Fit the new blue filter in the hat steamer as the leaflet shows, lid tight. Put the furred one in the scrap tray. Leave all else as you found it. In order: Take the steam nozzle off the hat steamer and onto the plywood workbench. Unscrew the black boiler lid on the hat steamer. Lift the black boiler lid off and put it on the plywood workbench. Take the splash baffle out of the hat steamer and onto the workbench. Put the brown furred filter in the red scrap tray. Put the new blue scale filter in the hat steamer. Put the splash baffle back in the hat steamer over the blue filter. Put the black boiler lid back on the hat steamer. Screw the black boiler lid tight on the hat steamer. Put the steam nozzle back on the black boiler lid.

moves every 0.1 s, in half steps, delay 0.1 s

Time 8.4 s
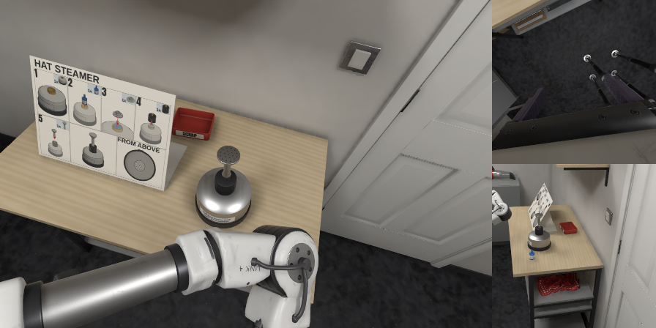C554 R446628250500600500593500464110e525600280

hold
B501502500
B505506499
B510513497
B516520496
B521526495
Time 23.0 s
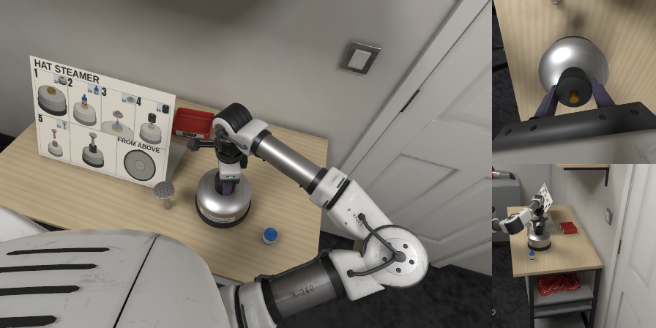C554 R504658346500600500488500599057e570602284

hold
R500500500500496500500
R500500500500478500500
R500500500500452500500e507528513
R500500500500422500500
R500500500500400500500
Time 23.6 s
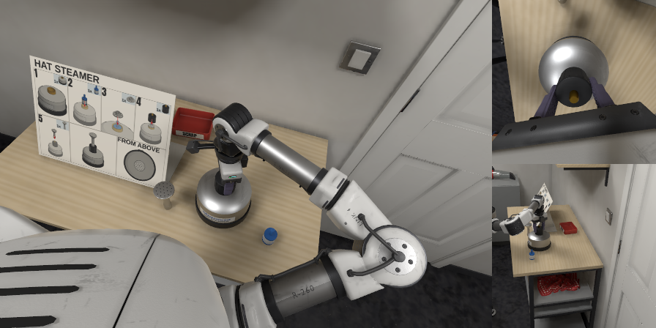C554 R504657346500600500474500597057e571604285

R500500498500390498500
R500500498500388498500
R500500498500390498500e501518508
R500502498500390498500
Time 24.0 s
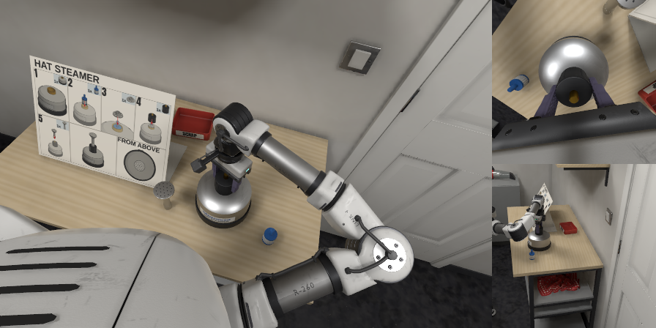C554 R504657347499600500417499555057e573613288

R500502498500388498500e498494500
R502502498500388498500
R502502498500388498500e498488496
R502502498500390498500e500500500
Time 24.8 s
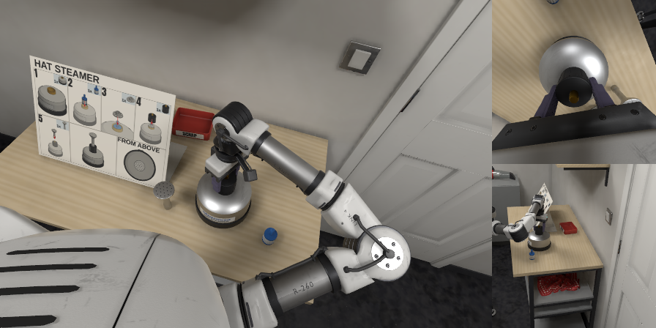C554 R504657347499600499442499418057e573613289

R504502498502390498500e501494494
R504504500502388500500e500500496
R504504500502388500500e501494492
R504504500502390500500e500500496
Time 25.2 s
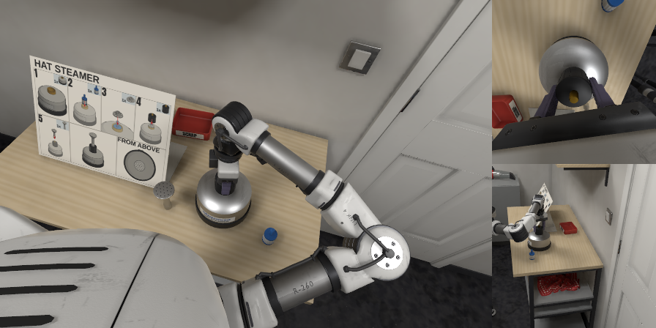C554 R504657346500600499516499401057e573613289

R502504500502390500500e502510500
R502504500502390500500e502504496
R502504500502388500500e500502498
R502504500502388500500e501496494
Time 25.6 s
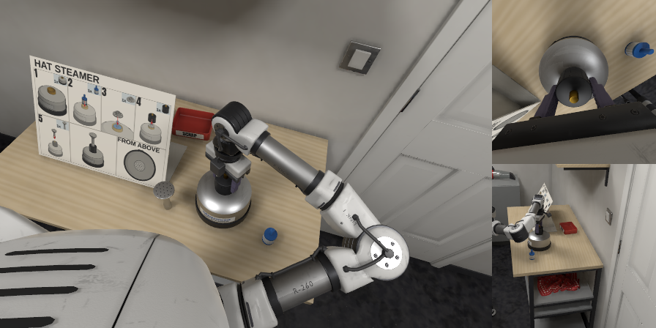C554 R504657346500600499580499440057e573614289

R502504502500388500500
R502504502500396500500e500496496
R502504502500432500500e501486490
hold
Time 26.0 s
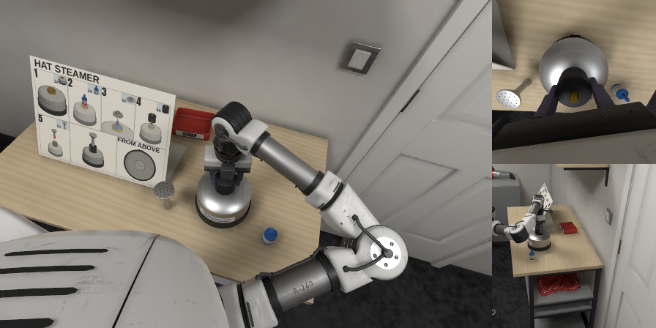C554 R504657346500600500599500513057e573614289

hold
hold
R500504502500500500514
R502504502500500500512
hold
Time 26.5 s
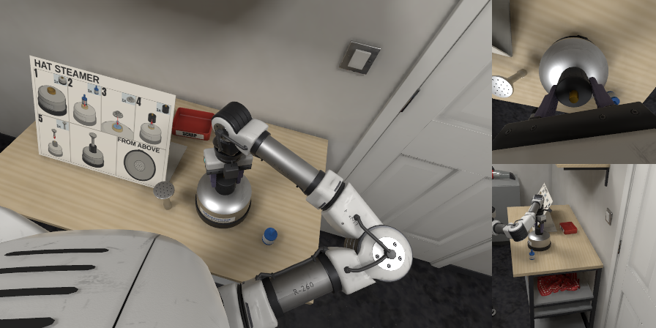C554 R504657346501600500597499525057e572612288

hold
R500502500
hold
R498500500500526500500
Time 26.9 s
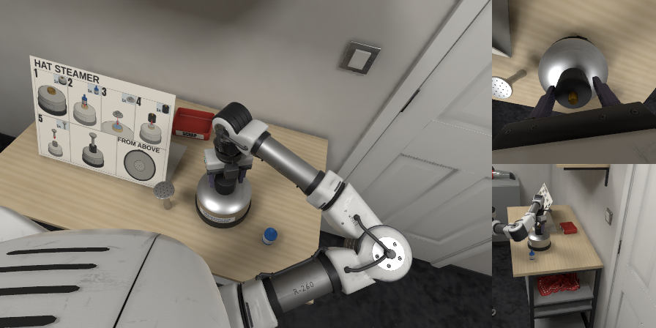C554 R504657346501600500597500525069e573612288

R500500500500568500500
R500500500502602500500
R500500500502614500500e490446475
R500500500500616502500e493468485
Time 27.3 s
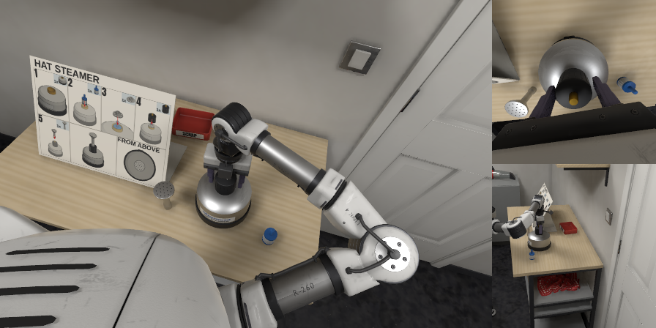C554 R504658347501600500597499476069e572608287

R500500500500616502500e497486494
R500500500500616502500e502508502
R500500500500616500500e498496498
R500500500500616500500e500502500
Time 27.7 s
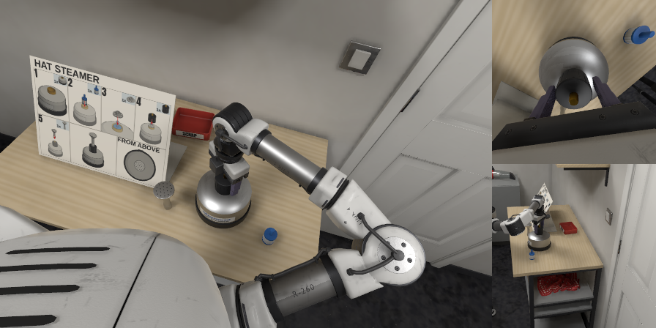C554 R504658346500600500550500413069e571603285

R500500500500616500500e500502500
R500500500500616500500e502506502
R500500500500616500500e500498500
R500500500500616500500e500496498
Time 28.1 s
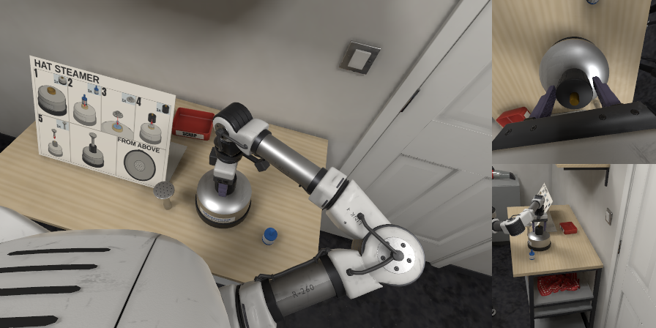C554 R504658346500600499471499404069e571604285

R500500500500616500500e502504500
R500500500500614500500e498498498
R500500500500614500500e500502500
R500500500500616498500e498494500
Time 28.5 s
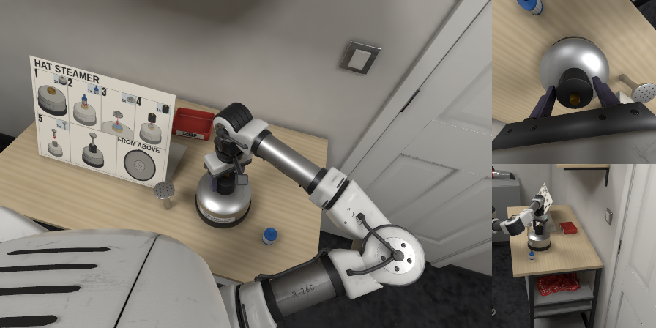C554 R504658346500600500411499454069e571603285

R498500500500616500500e502504502
R500500500500616500500e498494498
R500500500500616500500e502504500
R500500500500616500500e500502500
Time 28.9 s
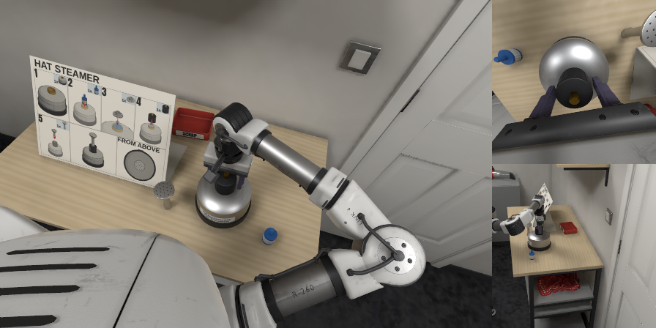C554 R504658346500600500405500532069e571603285

R500500500500616500500e502504500
R500500500500616500500e500496498
R500500500500616500500e498496500
R500500500500592500500
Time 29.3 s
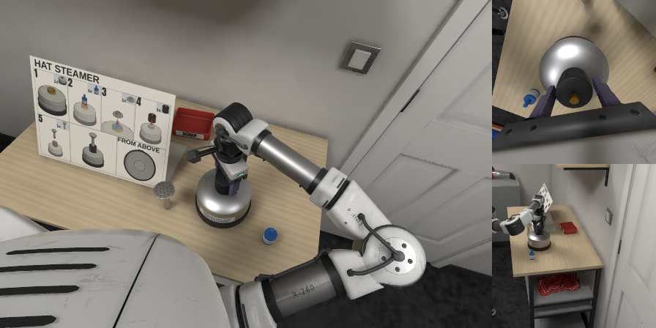C554 R504658346500600500458500591069e571603284

R500500500500550500500
hold
hold
R500500500500498500473
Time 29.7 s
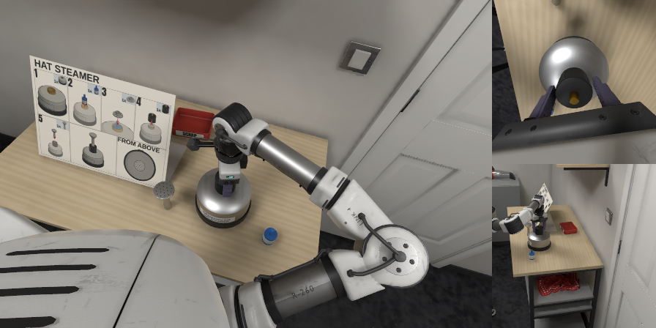C554 R504658346500600500489500599069e570601284

hold
hold
hold
hold
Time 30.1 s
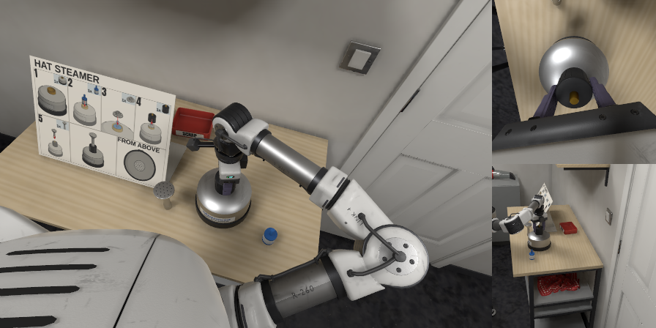C554 R504657346500600500488500599057e570601284

hold
R500500500500476500500e505518506
R500500500500434500500
R500500500500400500500
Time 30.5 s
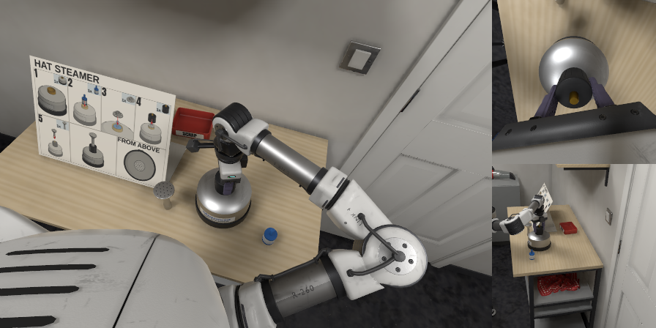C554 R504657346500600500477500597056e570602284

R500500500500386500500
R500502500500384500500e510556523
R500502498500384500500e505528510
R500502498500384500500e501514506
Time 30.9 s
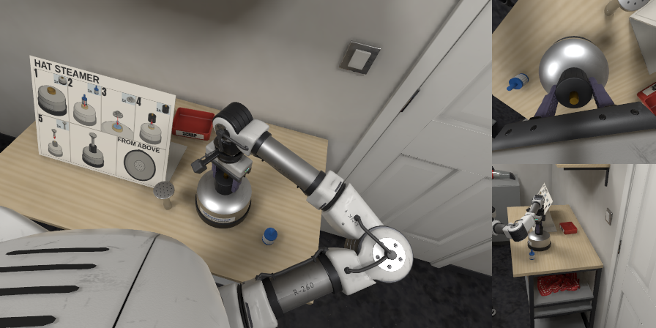C554 R504657347499600500415500553056e573612288

R500502498500384500500e500496496
R502502498500384500500e500506502
R502502498500384500500e498496498
R502502498500384500500e500504500
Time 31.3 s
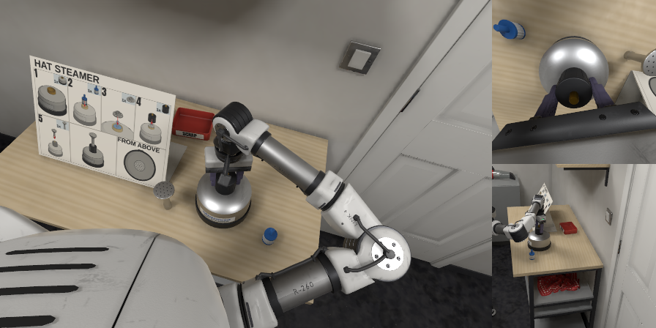C554 R504657347500600500403499476056e573613289

R502502498500384500500e500496496
R502502498500384500500e502506500
R502502500500384500500e500494496
R502502500500384500500e500502500
